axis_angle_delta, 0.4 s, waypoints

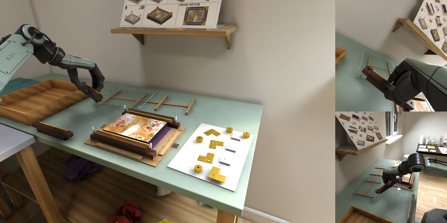R 616 -263 126, 8 -14 -99, 42 -89 16, 17, tips 20 38 149, 27 74 150, 6 73 150, -17 73 145. Base. Camera -209 -360 411, 86 -23 -46, -27 -96 -3

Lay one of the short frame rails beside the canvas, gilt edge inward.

position: -4.8 -2.2 -0.6; rotation: 0.00 0.02 -1.00 25.4; gripper: 0.3; thumb: -0.2 1.9 -0.6; index: 0.0 -1.1 -0.4; middle: 0.0 -0.5 -0.2; ring: 0.0 -0.3 -0.1
base: 0.1 0.0 0.0
